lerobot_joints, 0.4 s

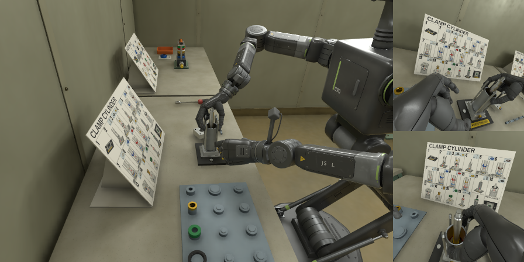R joints 99 36 -109 105 47 -41 109, 545 -35 120, 5 53 -85, 100 -9 1, 41, tips 15 16 124, 24 72 126, 6 73 126, -11 43 56, -22 42 50. L joints 91 60 -108 110 65 -7 88, 507 114 144, 0 -85 -53, -100 0 0, 39, tips 15 -9 124, 15 -84 125, 7 -43 74, -10 -40 66, -22 -39 59. Torso joints 273. Base. Camera 682 778 614, -9 -85 -53, -100 9 2
{"right_j1.pos": 98.7, "right_j2.pos": 36.4, "right_j3.pos": -109.3, "right_j4.pos": 104.9, "right_j5.pos": 46.7, "right_j6.pos": -41.1, "right_j7.pos": 108.8, "right_grip.pos": 43, "right_thumb_x.pos": 14.7, "right_thumb_y.pos": 16.1, "right_thumb_z.pos": 124.4, "right_index_x.pos": 24.1, "right_index_y.pos": 71.8, "right_index_z.pos": 125.5, "right_middle_x.pos": 5.9, "right_middle_y.pos": 72.7, "right_middle_z.pos": 125.6, "right_ring_x.pos": -10.5, "right_ring_y.pos": 42.6, "right_ring_z.pos": 56.2, "right_little_x.pos": -21.8, "right_little_y.pos": 41.6, "right_little_z.pos": 50.5, "left_j1.pos": 91.3, "left_j2.pos": 60.0, "left_j3.pos": -108.0, "left_j4.pos": 109.5, "left_j5.pos": 64.9, "left_j6.pos": -7.2, "left_j7.pos": 87.7, "left_grip.pos": 41, "left_thumb_x.pos": 15.0, "left_thumb_y.pos": -9.4, "left_thumb_z.pos": 124.3, "left_index_x.pos": 14.9, "left_index_y.pos": -84.1, "left_index_z.pos": 125.4, "left_middle_x.pos": 6.6, "left_middle_y.pos": -43.2, "left_middle_z.pos": 73.8, "left_ring_x.pos": -10.3, "left_ring_y.pos": -40.0, "left_ring_z.pos": 65.9, "left_little_x.pos": -21.7, "left_little_y.pos": -39.2, "left_little_z.pos": 59.3, "t1.pos": 273.0, "forward.pos": 0.0, "left.pos": 0.0, "turn_left.pos": 0.0}

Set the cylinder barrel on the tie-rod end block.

{"right_j1.pos": 98.7, "right_j2.pos": 36.4, "right_j3.pos": -109.3, "right_j4.pos": 104.9, "right_j5.pos": 46.8, "right_j6.pos": -41.1, "right_j7.pos": 108.8, "right_grip.pos": 54, "right_thumb_x.pos": 14.4, "right_thumb_y.pos": 9.7, "right_thumb_z.pos": 124.4, "right_index_x.pos": 24.1, "right_index_y.pos": 80.7, "right_index_z.pos": 125.7, "right_middle_x.pos": 5.9, "right_middle_y.pos": 81.2, "right_middle_z.pos": 125.7, "right_ring_x.pos": -10.5, "right_ring_y.pos": 41.6, "right_ring_z.pos": 57.2, "right_little_x.pos": -21.8, "right_little_y.pos": 40.6, "right_little_z.pos": 51.5, "left_j1.pos": 91.3, "left_j2.pos": 60.0, "left_j3.pos": -108.0, "left_j4.pos": 109.5, "left_j5.pos": 64.9, "left_j6.pos": -7.2, "left_j7.pos": 87.7, "left_grip.pos": 41, "left_thumb_x.pos": 14.9, "left_thumb_y.pos": -10.0, "left_thumb_z.pos": 124.3, "left_index_x.pos": 14.9, "left_index_y.pos": -84.3, "left_index_z.pos": 125.4, "left_middle_x.pos": 6.6, "left_middle_y.pos": -43.2, "left_middle_z.pos": 73.8, "left_ring_x.pos": -10.4, "left_ring_y.pos": -40.0, "left_ring_z.pos": 66.0, "left_little_x.pos": -21.4, "left_little_y.pos": -39.1, "left_little_z.pos": 59.3, "t1.pos": 273.1, "forward.pos": 0.2, "left.pos": -0.1, "turn_left.pos": 0.0}
